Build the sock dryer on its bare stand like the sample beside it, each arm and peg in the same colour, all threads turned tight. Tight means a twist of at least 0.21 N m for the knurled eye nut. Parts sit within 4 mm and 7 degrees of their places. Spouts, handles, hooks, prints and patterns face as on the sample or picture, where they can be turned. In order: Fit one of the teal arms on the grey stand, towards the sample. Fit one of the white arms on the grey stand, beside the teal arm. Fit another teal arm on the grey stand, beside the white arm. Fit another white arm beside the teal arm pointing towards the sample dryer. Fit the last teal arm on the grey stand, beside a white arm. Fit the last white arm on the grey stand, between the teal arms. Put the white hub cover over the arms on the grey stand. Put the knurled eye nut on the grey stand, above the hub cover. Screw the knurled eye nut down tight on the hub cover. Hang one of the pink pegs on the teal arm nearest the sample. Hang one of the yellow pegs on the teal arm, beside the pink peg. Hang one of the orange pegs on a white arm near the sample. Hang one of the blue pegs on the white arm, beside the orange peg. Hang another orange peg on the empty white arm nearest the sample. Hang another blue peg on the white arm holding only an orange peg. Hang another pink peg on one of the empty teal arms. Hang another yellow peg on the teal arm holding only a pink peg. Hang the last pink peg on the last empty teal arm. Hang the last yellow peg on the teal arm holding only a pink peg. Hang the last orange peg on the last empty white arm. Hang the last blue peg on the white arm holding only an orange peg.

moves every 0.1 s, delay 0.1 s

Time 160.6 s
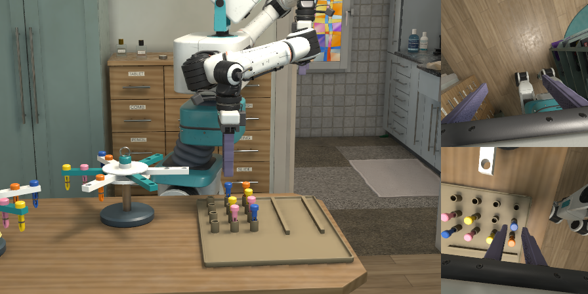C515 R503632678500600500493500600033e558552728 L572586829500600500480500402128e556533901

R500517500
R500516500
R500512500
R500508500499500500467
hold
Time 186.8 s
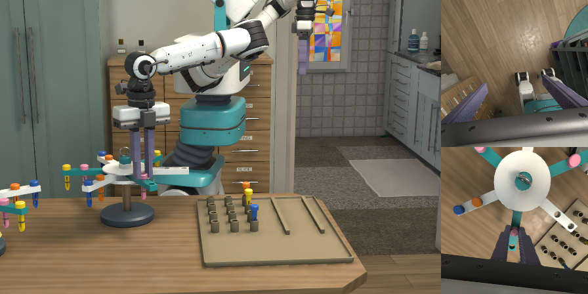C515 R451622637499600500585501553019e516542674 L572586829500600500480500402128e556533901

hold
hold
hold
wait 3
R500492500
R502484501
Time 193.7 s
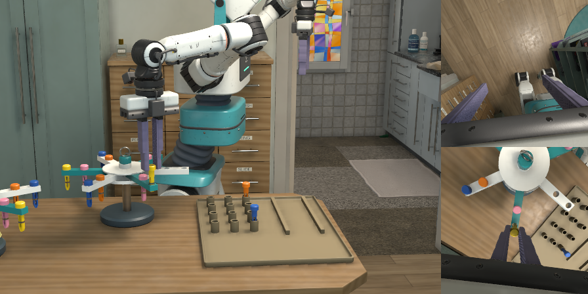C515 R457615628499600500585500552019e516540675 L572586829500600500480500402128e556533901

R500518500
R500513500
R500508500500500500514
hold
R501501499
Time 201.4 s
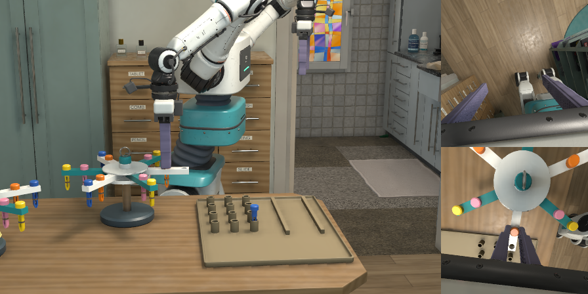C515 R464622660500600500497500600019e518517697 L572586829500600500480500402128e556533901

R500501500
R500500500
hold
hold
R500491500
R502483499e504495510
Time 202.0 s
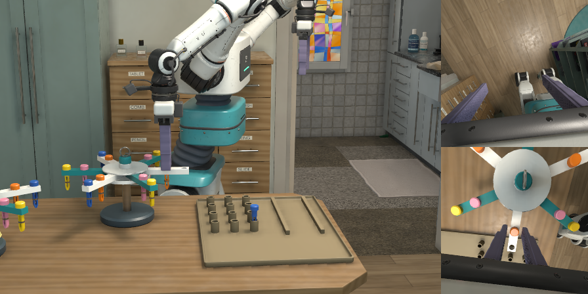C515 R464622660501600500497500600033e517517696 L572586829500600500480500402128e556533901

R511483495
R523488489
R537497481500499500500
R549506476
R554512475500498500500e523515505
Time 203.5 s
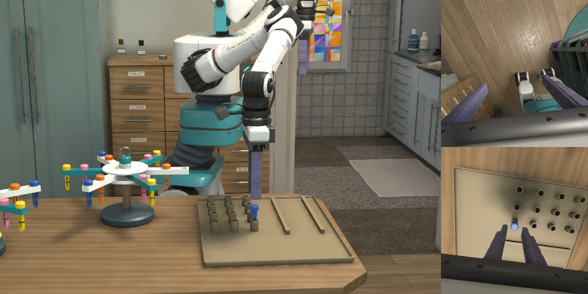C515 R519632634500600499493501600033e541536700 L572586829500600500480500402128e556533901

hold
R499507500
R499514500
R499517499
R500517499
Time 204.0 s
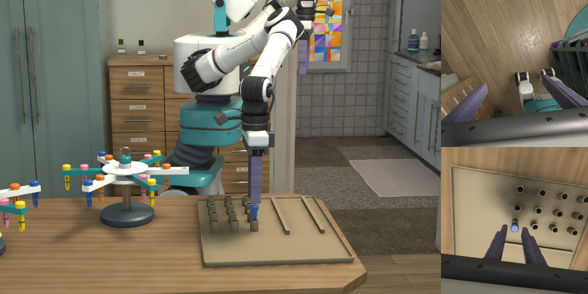C515 R518636633500600499493501600033e541537699 L572586829500600500480500402128e556533901

R500513500
R500507500500499500467
R500503500
hold
hold
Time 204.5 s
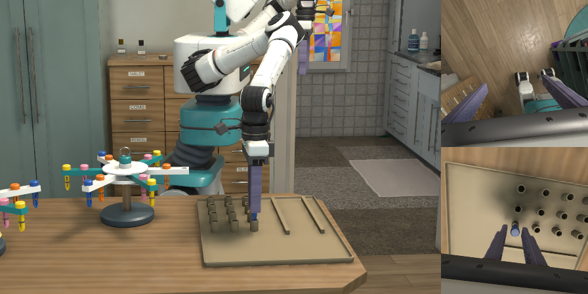C515 R518641633500600499492501600032e541540697 L572586829500600500480500402128e556533901

hold
hold
R500498500
R500490500
R499479501
R497465502
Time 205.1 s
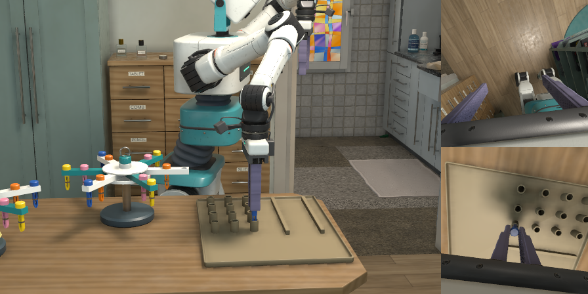C515 R518639633500600499492501600019e541539698 L572586829500600500480500402128e556533901

R493455505500501500500
R481453512e491474515
R470457519501501500500e487472515
R461464524501502500500e486474515
R455472527e486478513
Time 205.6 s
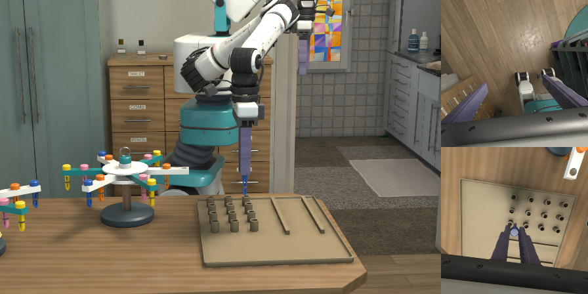C515 R511617638501600499494501600019e537527705 L572586829500600500480500402128e556533901

R452479529501501501500e486480511
R451484530501501501500e485482508
R452489529500501501500e484484506
R456493527500501501500e484487503
R467498520
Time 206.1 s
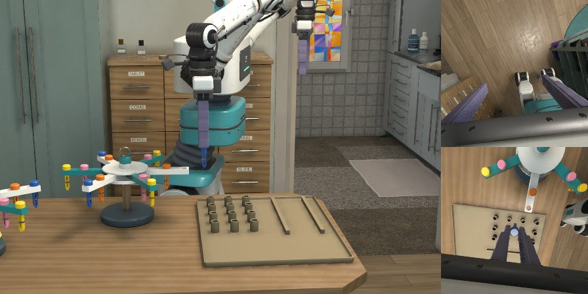C515 R485606654501600499496501600019e529516711 L572586829500600500480500402128e556533901

R478502513
R489502506
hold
hold
hold
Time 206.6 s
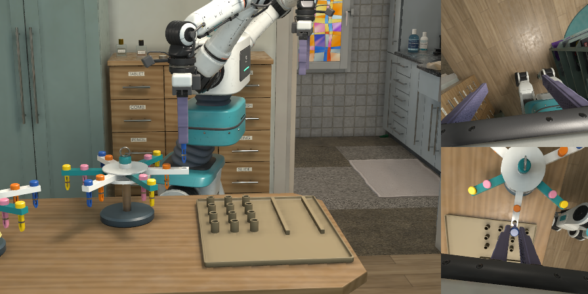C515 R475606660500600499497501600019e525513711 L572586829500600500480500402128e556533901

R500505500
R500509500
R500513500
R500517500
R500521500
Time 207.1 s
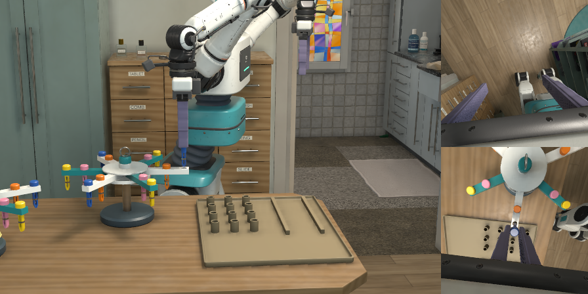C515 R475609660500600499497501600019e525514710 L572586829500600500480500402128e556533901

R501523500
R500522501e495501490
R500519500e494500491
R500513500
R500508500500500500513
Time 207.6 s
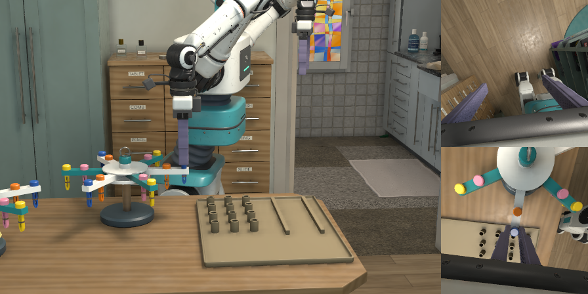C515 R475620660500600499497501600019e523515704 L572586829500600500480500402128e556533901

hold
hold
hold
hold
hold
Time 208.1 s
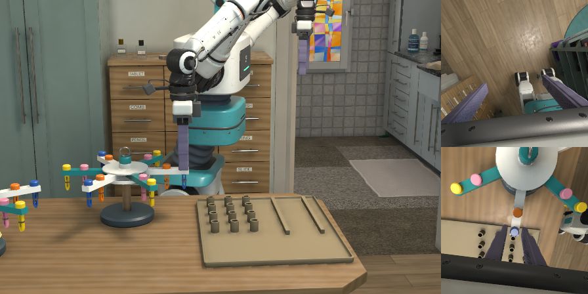C515 R475623660500600499497501600032e523515703 L572586829500600500480500402128e556533901

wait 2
R500491500
R500481501
R500469506
R501460513
R502455521e507491535
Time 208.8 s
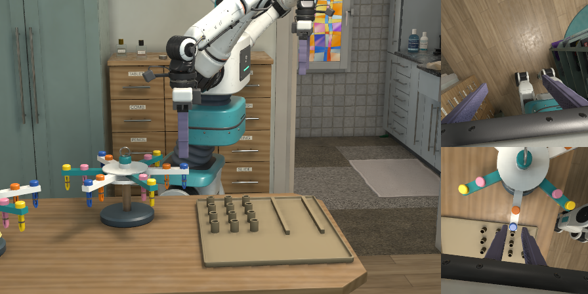C515 R475612662500600499497501600032e524514708 L572586829500600500480500402128e556533901

R502455527e506492538
R502461528e506495535
R502469526e505498530
R501480520
R500490513
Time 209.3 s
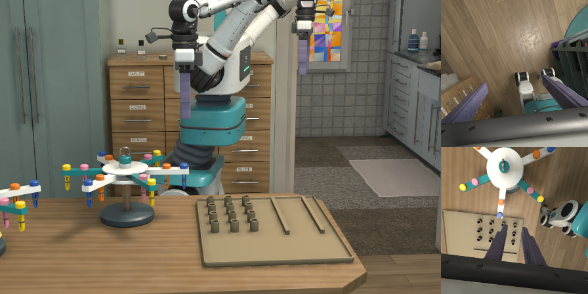C515 R476592675500600499497501600032e528511727 L572586829500600500480500402128e556533901

R500497506
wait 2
R500500500500500500540
R500500500500500500540
R500500499500500500540
R500500499500500500540
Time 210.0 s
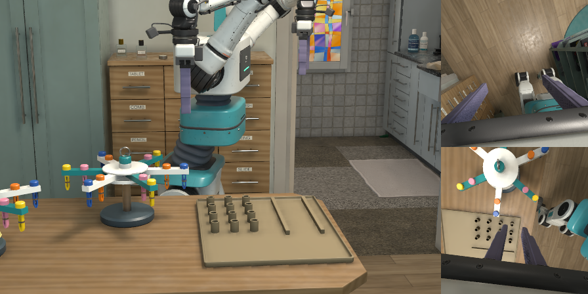C515 R476590678500600499497501600032e529511731 L572586829500600500480500402128e556533901

R500500500500500500540
R500500500500500500540
R500500500500500500540
R500500500500500500540
R500500500500500500540
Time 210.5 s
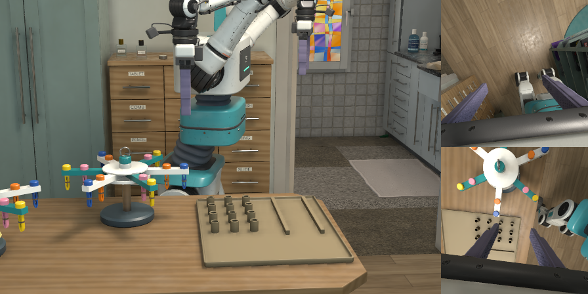C515 R476590678500600499497501600072e529511730 L572586829500600500480500402128e556533901

R500500500500500500540
R500500500500500500528
hold
hold
hold
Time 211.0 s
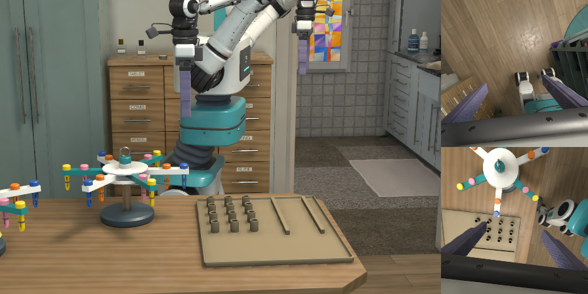C515 R476590678500600499497501600128e529511730 L572586829500600500480500402128e556533901

hold
hold
hold
hold
hold
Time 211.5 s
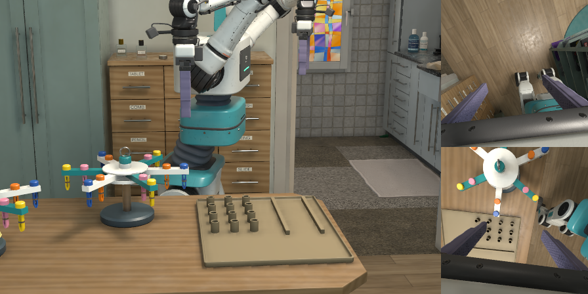C515 R476590678500600499497501600128e529511730 L572586829500600500480500402128e556533901

hold
hold
hold
hold
hold
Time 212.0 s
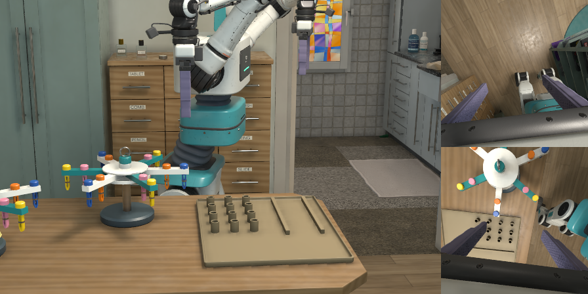C515 R476590678500600499497501600128e529511730 L572586829500600500480500402128e556533901

done
